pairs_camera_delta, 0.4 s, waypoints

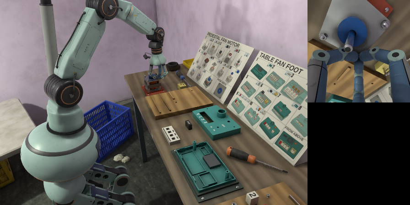R 32 -140 1335, 10 86 50, 93 -25 25, 4, tips 0 -10 133, 9 5 133, -9 5 133. Base. Camera 633, -9 -86 -50

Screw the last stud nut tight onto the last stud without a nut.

position x=+1 y=+1 z=+0 rotation rx=+1.3 ry=+12.1 rz=+7.0 grip=-4 thumb thumb_x=+0 thumb_y=+6 thumb_z=-3 index index_x=-7 index_y=-4 index_z=-5 middle middle_x=+7 middle_y=-4 middle_z=-5 | base forward=+0 left=+0 turn_left=+0.0
